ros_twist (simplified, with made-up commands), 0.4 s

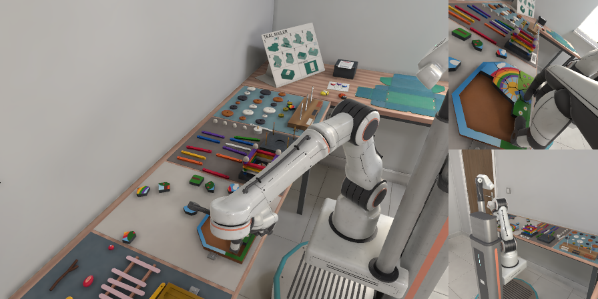R 340 353 17, 8 -9 -99, -9 -99 8, 27, tips 23 34 155, 24 98 157, 9 64 89, -14 61 80, -31 59 73. Camera 87 960 787, 38 -73 -57, -89 -46 -1

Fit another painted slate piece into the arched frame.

twist: {linear: {x: 0.029, y: -0.003, z: 0.051}, angular: {x: 0.01, y: 0.00, z: 0.08}}
gripper: {position: 0.025}
thumb: {thumb_x: 0.000, thumb_y: 0.000, thumb_z: 0.000}
index: {index_x: 0.000, index_y: -0.003, index_z: -0.003}
middle: {middle_x: 0.000, middle_y: -0.002, middle_z: 0.019}
ring: {ring_x: 0.002, ring_y: 0.001, ring_z: 0.012}
little: {little_x: -0.002, little_y: -0.002, little_z: 0.012}
